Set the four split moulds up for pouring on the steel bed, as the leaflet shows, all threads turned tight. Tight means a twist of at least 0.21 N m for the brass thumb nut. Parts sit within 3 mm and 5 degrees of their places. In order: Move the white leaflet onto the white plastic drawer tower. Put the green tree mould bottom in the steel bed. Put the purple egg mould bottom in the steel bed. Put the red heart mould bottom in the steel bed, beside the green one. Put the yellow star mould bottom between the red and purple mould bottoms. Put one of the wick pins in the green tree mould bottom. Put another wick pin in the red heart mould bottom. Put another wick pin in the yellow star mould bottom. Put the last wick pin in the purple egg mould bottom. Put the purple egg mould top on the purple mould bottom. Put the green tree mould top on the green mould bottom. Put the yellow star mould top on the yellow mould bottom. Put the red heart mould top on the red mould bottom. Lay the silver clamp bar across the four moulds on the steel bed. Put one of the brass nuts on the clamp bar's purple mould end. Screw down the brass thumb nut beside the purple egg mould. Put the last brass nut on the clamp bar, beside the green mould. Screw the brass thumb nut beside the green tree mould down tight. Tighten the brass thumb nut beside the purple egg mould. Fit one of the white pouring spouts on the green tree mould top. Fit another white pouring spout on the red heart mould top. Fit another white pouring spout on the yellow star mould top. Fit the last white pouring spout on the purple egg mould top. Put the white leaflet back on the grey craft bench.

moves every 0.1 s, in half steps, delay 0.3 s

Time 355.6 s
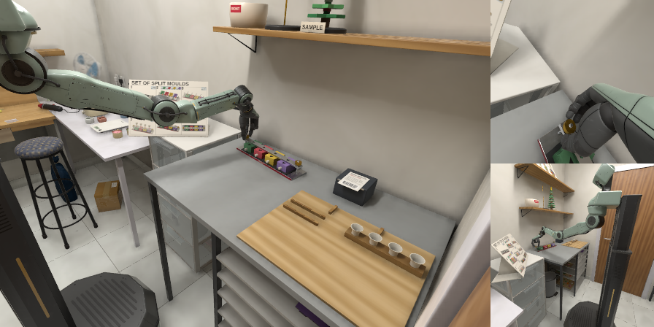C530 R506634563500600500536500593031t520530649i531580650m509582650r487549580e427582489

R500502500500542500500t500504500i500498499m500498500
R499502498499556498500t500501500i499497500
R499500498497562499500t501510497i498493498m499495497r500500498
R500500500498562501500t502520494i498488496m499489495r500500496
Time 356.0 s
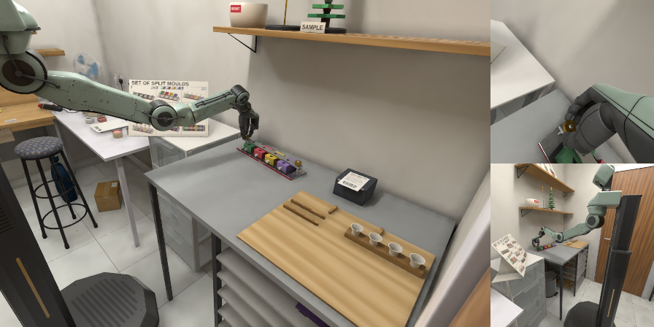C530 R506634563499600500550500586022t519534649i532574650m509577650r487549580e424586489

R500500500500560500500t503526491i497484494m499485494
R499500498499560498500m499487495r500500496
R499500498497562499500m499487495r500500497
R499498498497562499500r500500497
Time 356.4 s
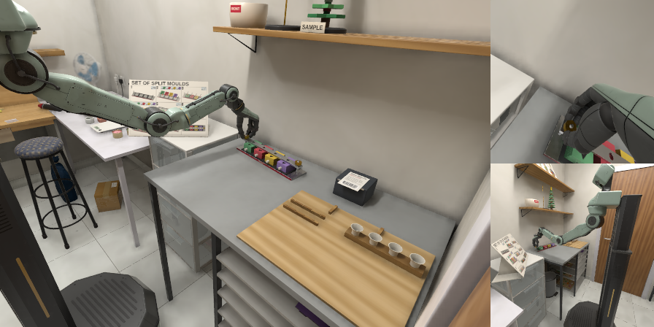C530 R506634564499600500583501555019t519536648i531573650m508576649r487549577e417594492

R499498498497562499500r500501497
R499498498498558501500
R499498498498544501500r500501497
R499498496498528501500
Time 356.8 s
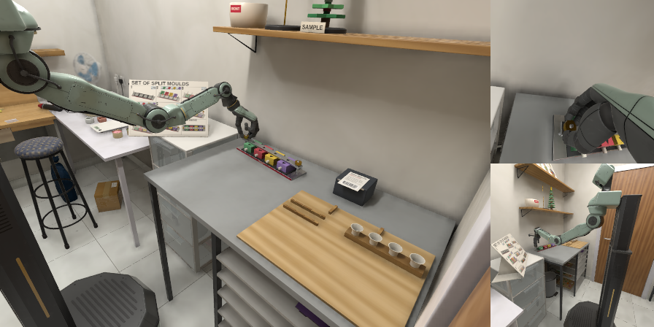C530 R506634564500600500599500511018t520537648i531573650m507576649r487549573e413593498

R499498496500514500500r500501497
hold
hold
R499498498500500500500t502525491r499501499
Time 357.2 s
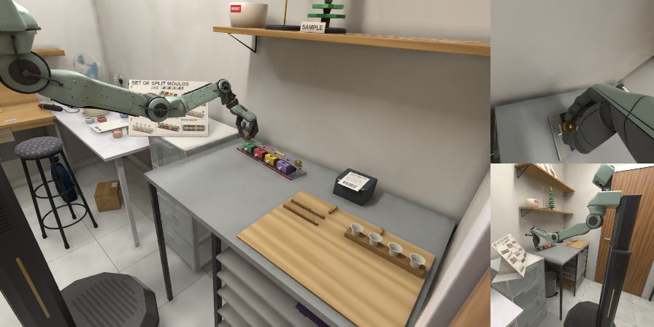C530 R506634564500600500598500482018t520537648i531573650m507575649r487550570e413584505

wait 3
Rt502522493i498487496m500490496
Rt501509498i499495499m500496499
R499498496498498501500t500499500i499500500m500501500
Ri499501500
R499500498
Rt499500500i500500499m500501500
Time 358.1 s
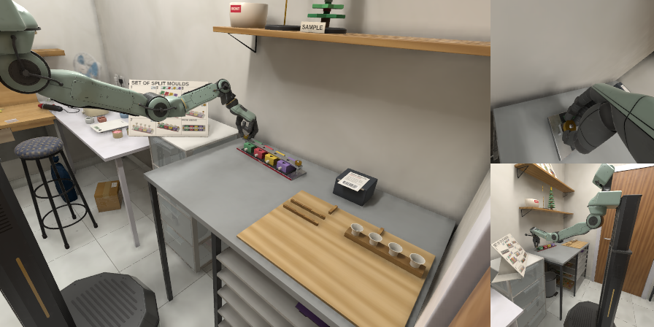C530 R506634564500600501598500481019t520536648i532574650m507576650r486552567e413584505

Rt500498500i500501500m500502500
Rt500494500i500507499m500506500r500499502
Rt500492500i499510499m500506500r500499506
Rt500496500m501504500
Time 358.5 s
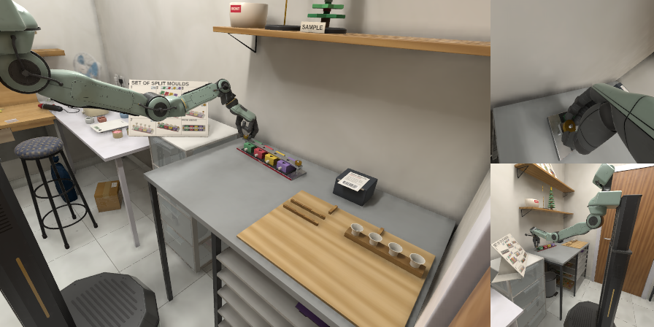C530 R506634563500600500598500481023t520534648i531576650m507577650r486552567e413584505

Ri500503500r501499507
Rr501499506
R500498500500498500500i500498500r501498505
R500496500500480500500i500499500r500499503
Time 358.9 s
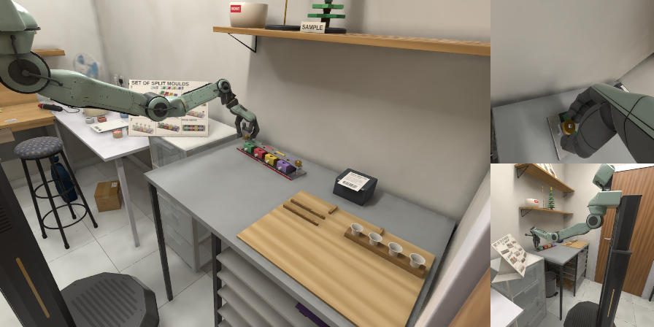C530 R506634563500600500598500481037t520528648i530585649m508583650r486550573e413584505

R500496500500458500500
R499498498501442502500
R501498497501434502500r500500501
R502498499500432500500
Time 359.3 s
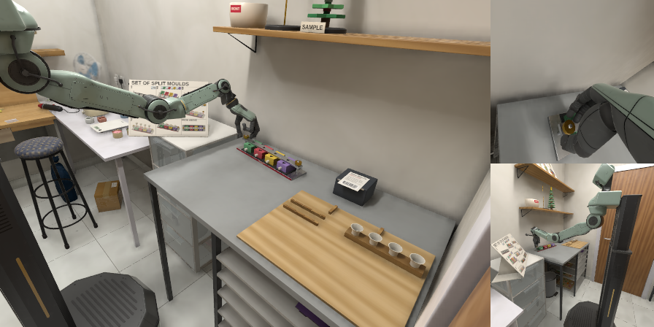C530 R506634563500600500600500492036t520528648i531584650m508583650r487548579e413586504

R500500500502432499500
R500500500503432501500
R502500499503432501500
R502498499503434501500
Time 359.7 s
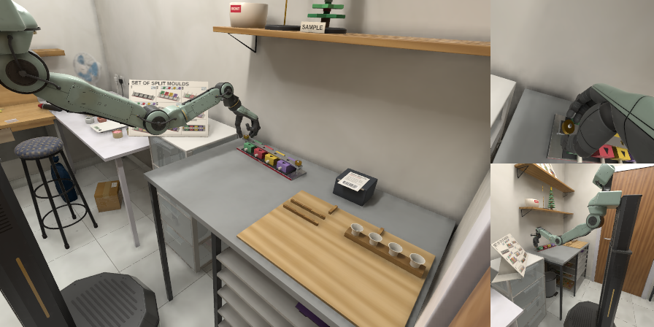C530 R506633563500600499591500540036t520528648i531584650m508583650r487549580e414594496

R502498499503438501500
R500498500501444502500
R499498498501458502500
R500500500503472501500
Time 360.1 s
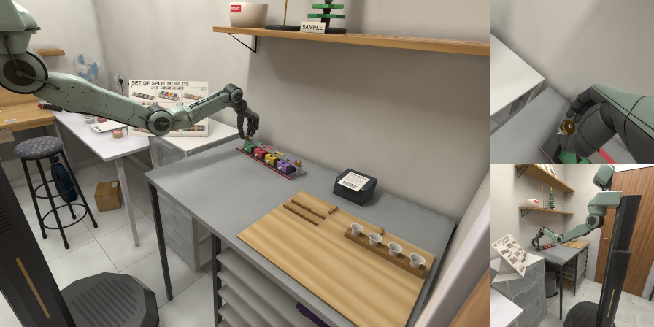C530 R506633563501600499560500580036t520528648i531584650m508583650r487549580e420592490

R500504500503486501500
R500504500
hold
hold
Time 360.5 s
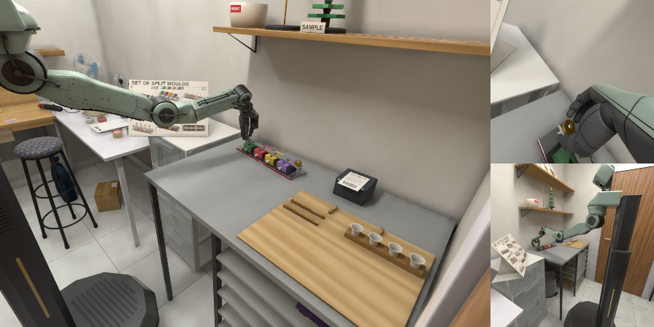C530 R506634563500600500536500593036t520528648i531584650m508583650r487549580e426583489

hold
Rt500501500i500499500m500498500
R500500500500502500500t500504500i500496500m500495500
hold
R498500501500504500500t500504500i500496500m500495500
R500500500500516500500t500503500i500496500m500495500
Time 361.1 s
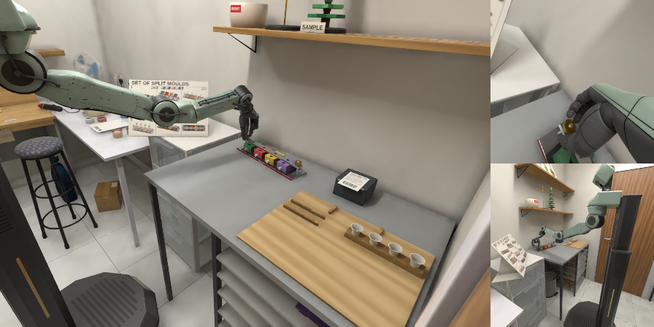C530 R506634563500600500535500594035t520529648i531583650m508582650r487549580e427582489

R500500500498528501500t500503500i500496500m500495500
R498502501498544501500t499503500i500496500m500495500
R498502501500556500500t499500500i500501500m500501500
R498500501499560498500t501509498i499497499m500496498r500500498
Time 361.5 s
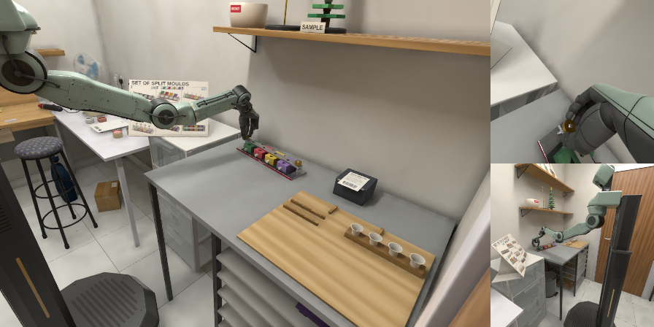C530 R506634563500600500544500590025t520533648i531578650m508576650r487549580e425585489

R499500498499562498500t503519494i499492497m499490495r500500496
R498502501500562500500t504527491i498487496m499485494
R499500503498562501500r500500496
R499500503497562499500r500500497
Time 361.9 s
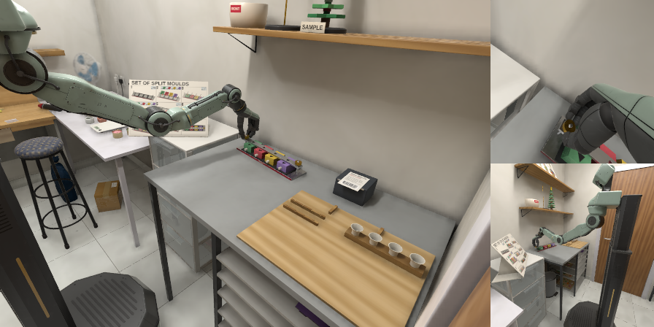C530 R506634563500600500576500565022t519535648i530577649m508576650r487549579e419593491

R499500503497562499500r500500497
R501500502497562499500r500501497
R501500502497558499500r500501497
R501498502497544499500
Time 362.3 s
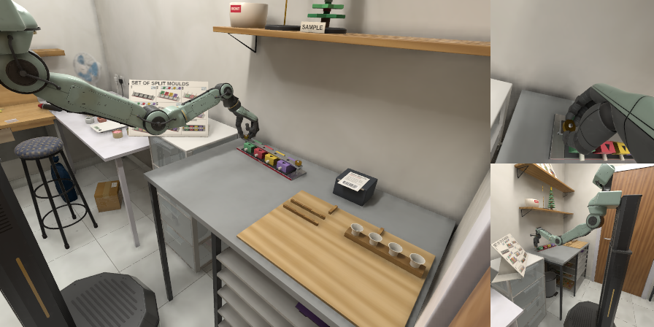C530 R506634563499600501597500523020t519536648i530576649m508574649r487549574e414594496

R500498500500528500500r500501497
R500500500500514500500
hold
Rt503519494i499492498m500491496r500501498
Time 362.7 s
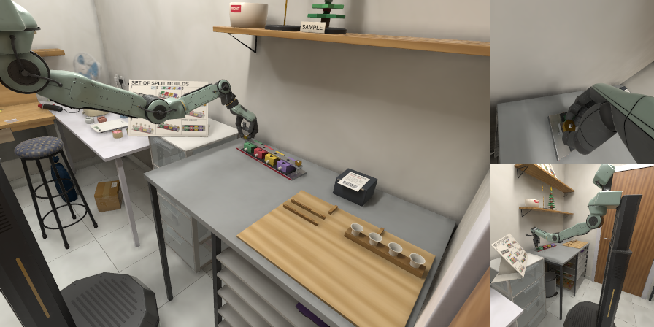C530 R506634563500600500599500485020t519536648i530575649m508574650r487550571e413586504

Rt503518495
Rt502515496i499494498m500493497
Rt500505499i500498499m500497499r500500501
Rt499500500i500500499m499500500r500499501
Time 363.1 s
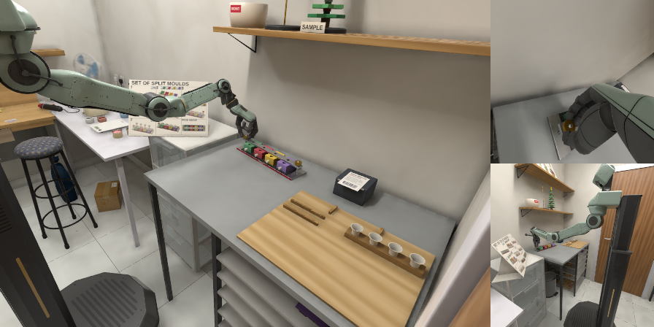C530 R506634563500600500598500482020t520536648i530576649m508574650r487551568e414584505

Ri500501500r500499501
Rt500500499m500501500
R500500500t500500499i500501500
Rt500498500i500503500m500503500
Rt500494500i500506500m500509499r500499503
Ri500506501m500508500r500499506
Rt500497500i500503501r500499507
Rr500499507
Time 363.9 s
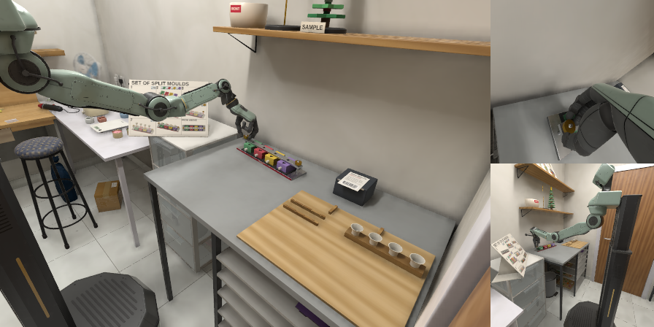C530 R506634563500600500598500482027t519532648i530579649m508577650r487550568e414583505

R500498500r500499505
R500498500500496500500
R500496500500476500500r500500502
R500496500500454500500
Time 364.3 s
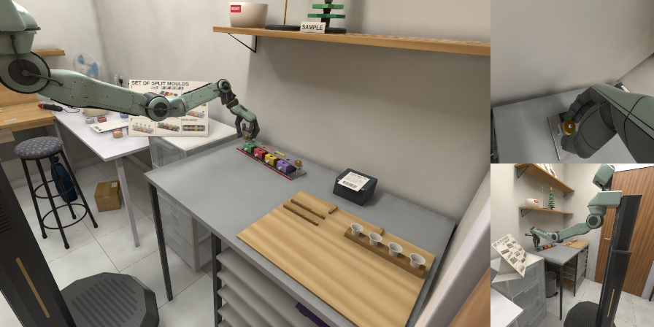C530 R506634563500600500598500482036t519528648i530583650m508584650r487548577e414583505

R499496498500440500500
R501498497500434500500
R500500500501432502500
R500500500503432501500
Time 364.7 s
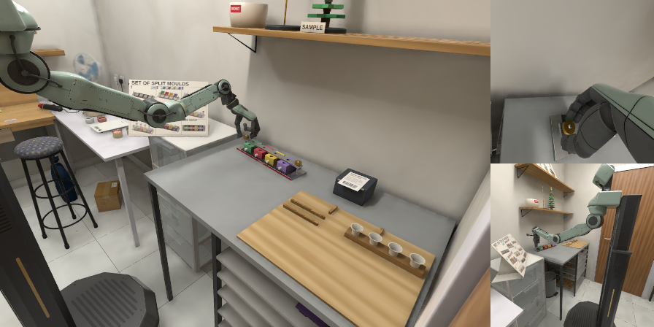C530 R506633563500600499600500506036t519528648i530583650m508584650r487548580e413589502

R502500499503432501500
R501500497503434501500
R502498499503434501500
R502498499503438501500
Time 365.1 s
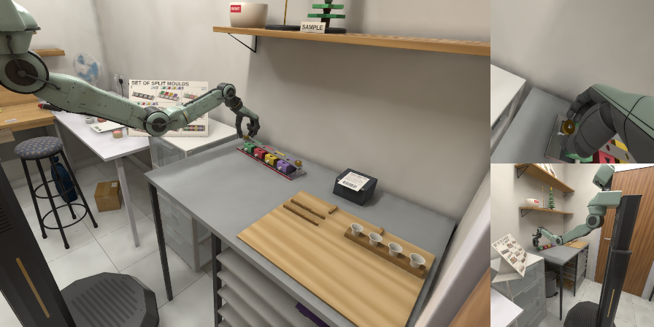C530 R506633563500600499584500554036t519528648i530583650m508584650r487548580e415594494

R500498500503446501500
R500500500501460502500
R500502500501476502500
R499502498501488502500
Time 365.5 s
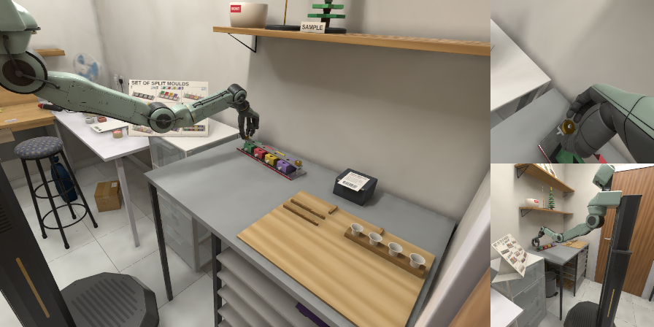C530 R506633563501600499550500587036t519528648i530583650m508584650r487548580e422589490

R499504498
R500502500
hold
hold
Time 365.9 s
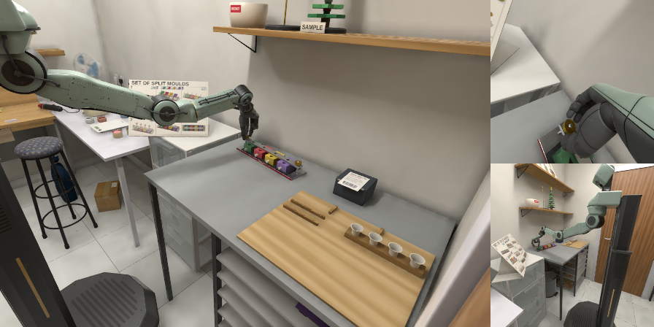C530 R506634563500600500535501594036t519528648i530583650m508584650r487548580e427582489

R500500500500502500500t500502501i500497500m500497500
Rt500504501i500494500m500495500
R498500501500502500500t500504500
R498500501500506500500t500506500i500494500m500495500
R500500500500516500500t500506500i500494500m501495500
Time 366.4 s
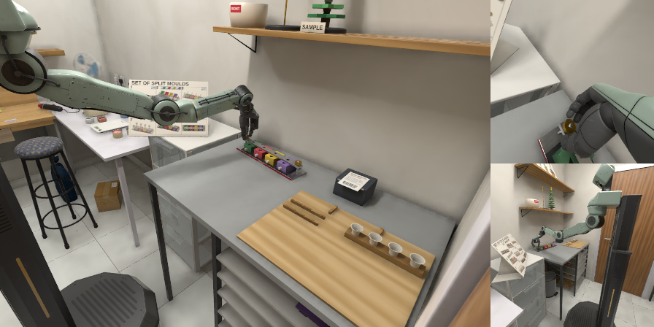C530 R506634563500600500535500594035t519528648i530583650m508584650r487548580e427581489

R500500500500528500500i500499500m501495500
R500500500500542500500t500501499i500498499m500499499
R499500498499556498500t502510497i499494498m499495498r500500498
R499500498499562498500t503521493i498488496m499490495r500500496
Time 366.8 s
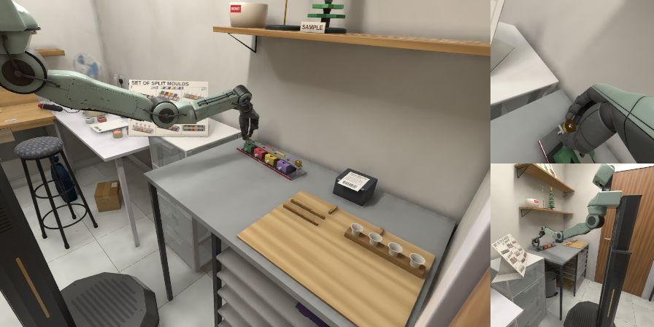C530 R506634563499600500541500591023t519534649i531576651m508578650r487548580e426584489

R500500500499562498500t504527491i497484495m499487495
R500500500497560499500r500500496
R500498500498562501500r500500497
R500498500500562500500r500500497
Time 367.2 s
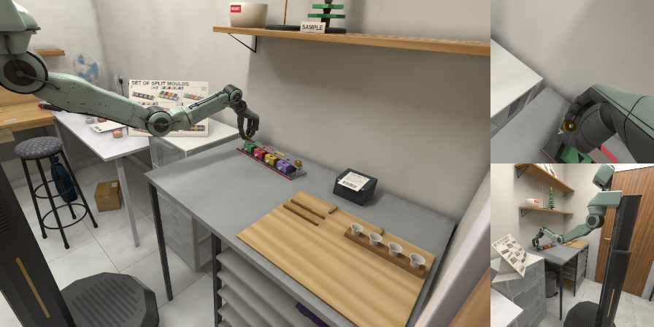C530 R506634563500600500573500569020t519537648i531576650m508576649r487548578e418594491

R500498500499562498500r500501497
R500498500497562499500
R500498500497558499500t503523492i498486495m500491496r500501497
R501498497497544499500t504526491i498485495m500490496r500501497
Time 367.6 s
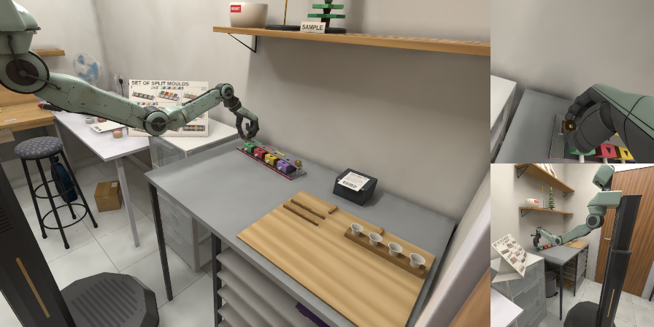C530 R506634563499600501596501529018t519537648i531575650m507575649r487548573e414594496

R501498497500528500500t503519494i498489496m500493497r500501497
Rr500501498
Rt504522493i497488496m500492497r500502499
Rt505525492i497486496m500490496
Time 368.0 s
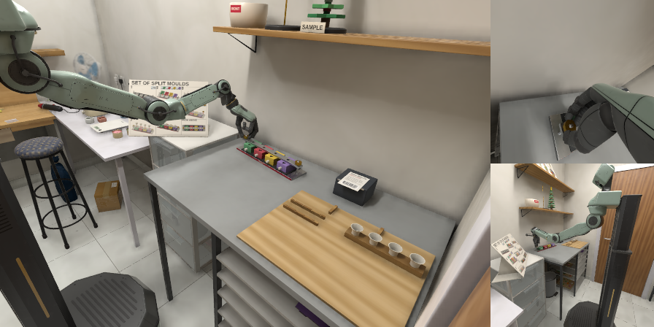C530 R506634563500600500599500488018t518537648i532574650m507574649r487550570e413586504

Rt505526491
R500500500i497485495
hold
hold
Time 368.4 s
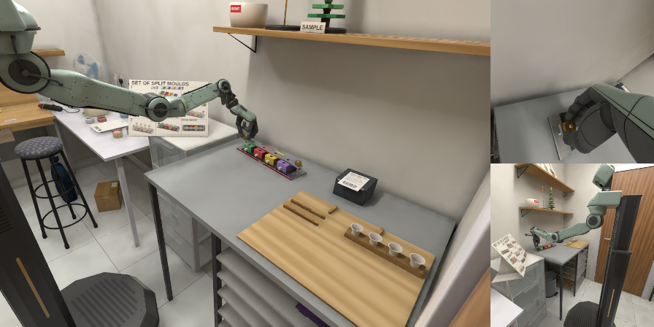C530 R506634563500600500598500482018t518537648i531574650m507575649r487552568e413584505

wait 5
Rt505525491i497486495
Rt502512497i499493498m500495498
R501498497t500499500i501500500m500499500
R501498497500502500500i500501500m500501500
hold
Rt500501500i499501500m500501500
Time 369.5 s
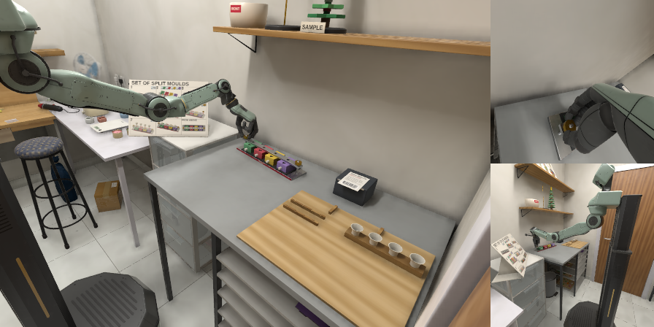C530 R506634564500600500598500483018t518537648i531574650m507575649r487552568e413584505

Rt500499500i499501500m500502500
Rt500496500i499506500m500506500r500499501
Rt501493499i499509499m500508500r500498505
Rt501494500m500505500r500497508
Rt501498500i500503500m501502500r500497508
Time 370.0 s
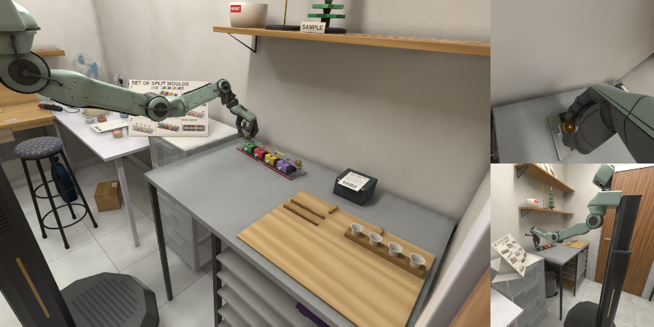C530 R506634563500600500598500482023t518534649i531577650m507576650r487552568e414584505

Rr500499506
Ri500499500r500500504
Ri500499500
hold
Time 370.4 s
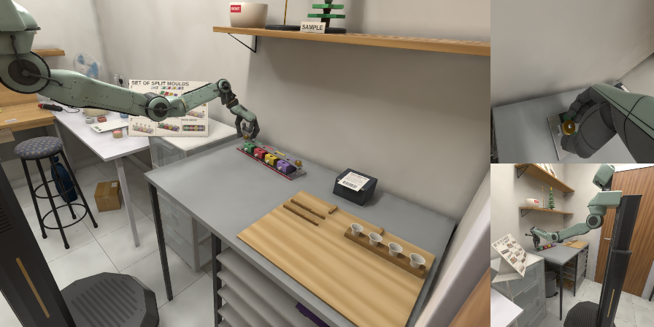C530 R506634563500600500598500482037t519527648i530585650m508583649r487549575e414584505

R500498500500484500500
R500494500500462500500
R499496498500444500500
R499498498500436500500
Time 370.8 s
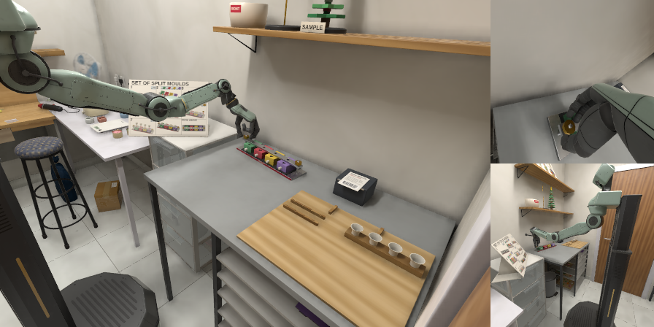C530 R506634563500600500598500482036t519529648i530584650m508583649r487549579e414584505

R499500498501432502500
R502500499501432502500
R502500499503432501500
R502498499503434501500
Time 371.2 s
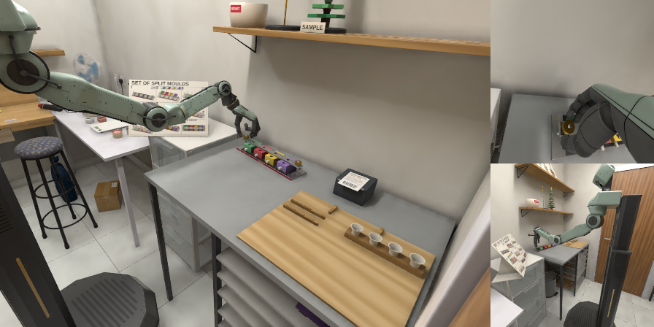C530 R506633563500600499598500519036t519529648i531584650m508583649r487549579e413593498

R502498499503434501500
R500498500503436501500
R500500500503442501500
R502498499503454501500
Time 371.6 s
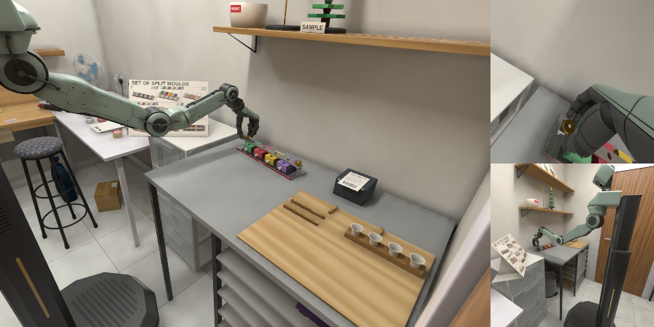C530 R506634563500600499576501565036t519529648i531584650m508583649r487549579e418594492

R500500500501470502500
R499502498501484502500
R500504500
R500502500
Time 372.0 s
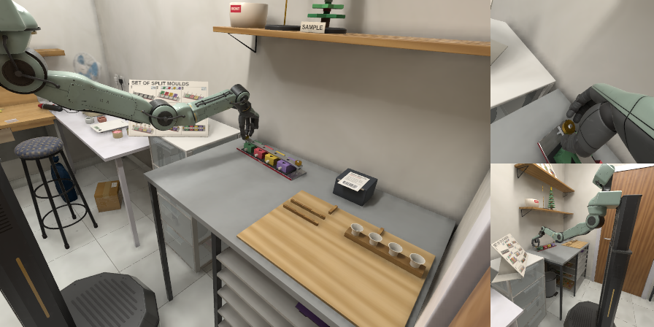C530 R506633563500600500542500591036t519529648i531584650m508583649r487549579e425585489

R498500501500500500500
hold
R500500500
hold
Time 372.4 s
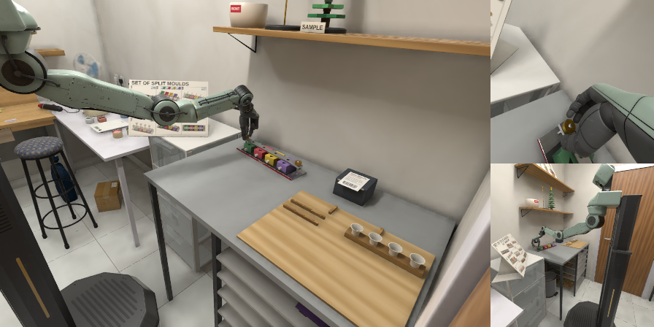C530 R506634563500600500535500594036t519529648i531584650m508583649r487549579e427582489

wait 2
Rt500502500i500497500m500497500
R500500500500502500500t500504500i500495500m500496500
Rt500504500i500495500m500496500
R500500500500506500500t500504500i500495500m500496500
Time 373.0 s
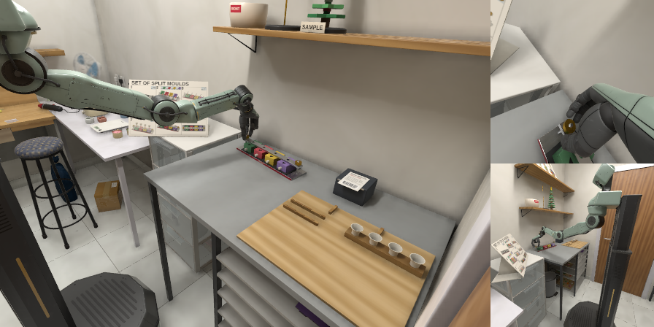C530 R506634563500600500535500594036t519529648i531584650m508583649r487549579e427582489

R501498502500516500500t500503500i500495500m500496500
R498500501500528500500t500503500i500497500m500496500
R498500501500544500500t500499500i500500499m500496500
R500500500499556498500t501500500i500498499m499500500
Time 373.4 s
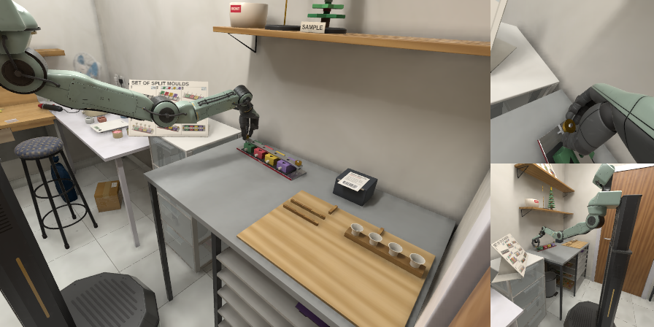C530 R507634563500600500539500592025t519533648i531578650m508578650r487549579e426583489

R500502500499560498500t502511498i499493499m499495498r500500499
R497502499500562500500t502521494i498488497m499490496r500500496
R499500498498562501500t503527491i498486496m500487495
R500500500497562499500i498486495m500488495r500500496
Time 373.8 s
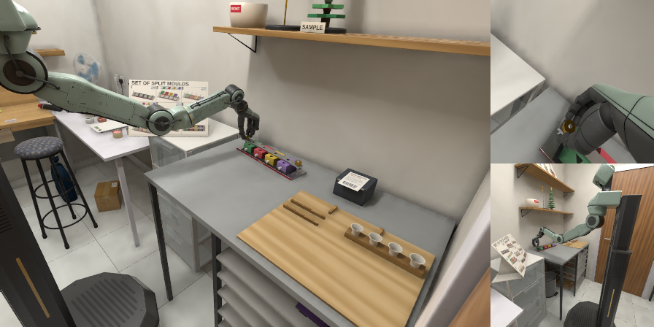C530 R506634563500600500568500573024t519533649i531576650m508577650r487549579e420591490

R500500500497562499500t505522493r500500497
R500500500497562499500t505517495i498490497m499491497r500500497
R502500499497562499500t506520494i497489497m499489496r500501497
R501500497500558500500t507523492i497488496m499488495r500501497
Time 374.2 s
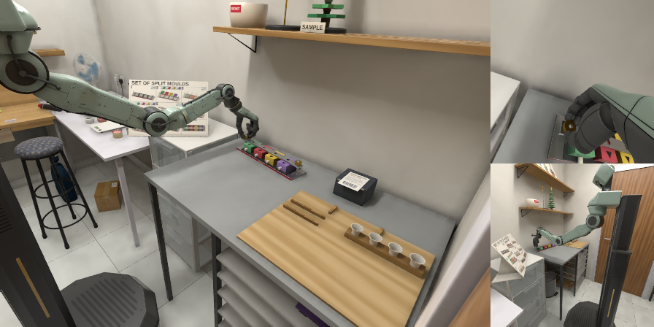C530 R506634563500600501594500534018t517537648i531574650m508575649r487549575e415595495

R499500498500544500500t507526491i497486495m500488495r500501497
R501500497498528501500t508526491r500501497
R501500497498514501500
Rt510526491r500501498
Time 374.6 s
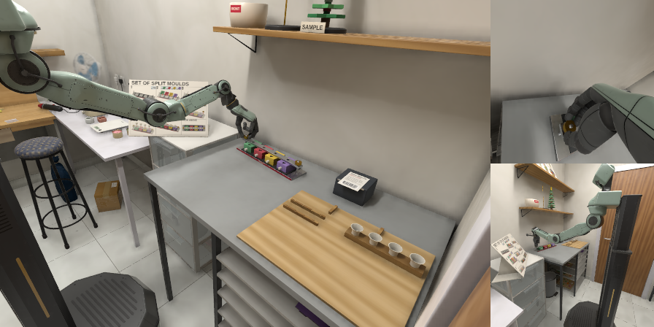C530 R506634564500600501600500491018t516537648i531573650m507574649r487550571e413588502

hold
hold
R500500500500500500500
Rt511526491
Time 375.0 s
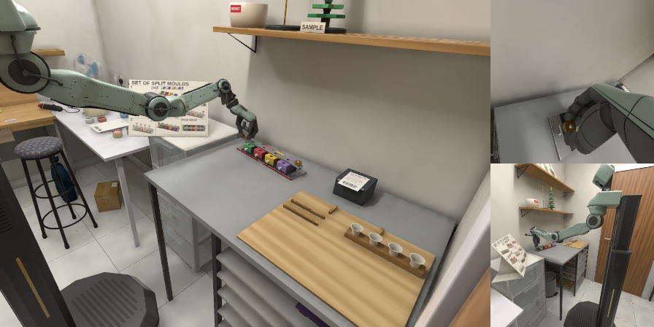C530 R506634564500600500598500482017t516537648i532573649m508574649r487551567e414583505

hold
hold
R500500500500500500500t512526491i496486495
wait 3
Rt509519495i498490497m499491497
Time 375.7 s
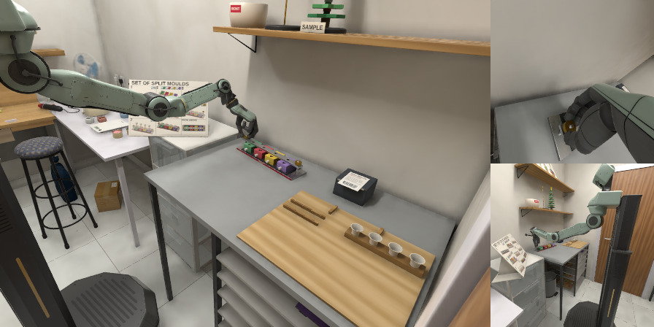C530 R506634564500600500599500483018t516537648i532573649m508574649r487551567e414584505

R501500497t503506499i499497499m500497499
R500500496500504500500t500499500i500501500m501500500
Rm501501500
Ri500501500
Rt501500500m499501500
Rt500497500i500502500m499503500
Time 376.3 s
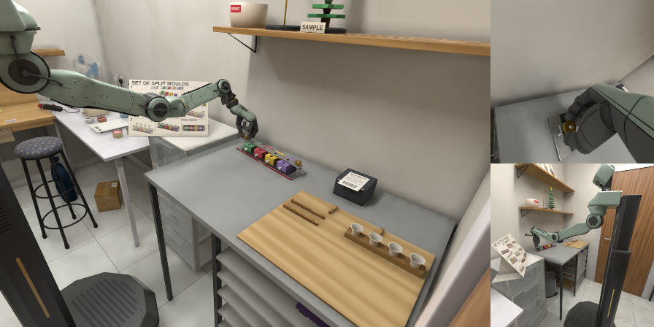C530 R506634564500600500598500483020t516535648i532574650m508575650r487551567e414584505

Rt501493500i499508500m500507500r500499504
Rt502493500i499509499m500507500r500499506
Rt503497500i499506500r500499506
Rm500502500r500499507
